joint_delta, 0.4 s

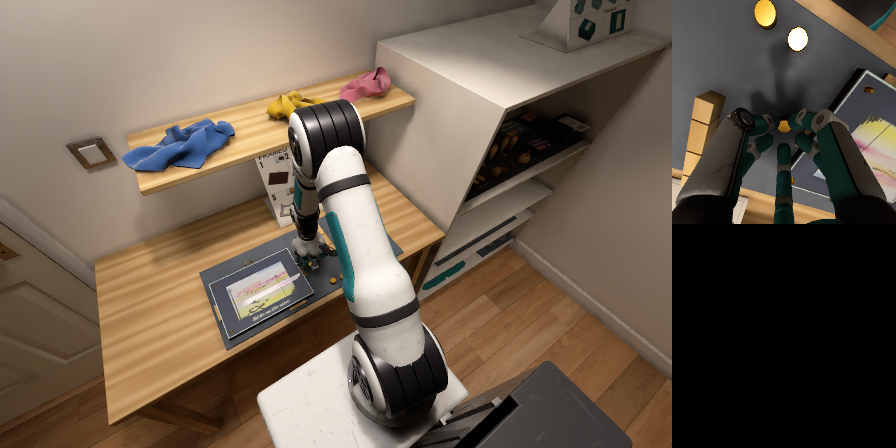R joints 9 45 112 0 23 -71, 526 -76 47, 0 0 -100, 47 88 0, 28, tips 0 -22 147, 21 -7 147, 13 18 147, -13 18 147, -21 -7 146. Torso joints 769. Base. Head -32 50. Camera 8 145 911, 54 -34 -77, -53 -85 0

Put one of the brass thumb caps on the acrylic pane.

R501530490499479500499t500500500i500500500m500500500r500500500l499500501 B500500500 E501500
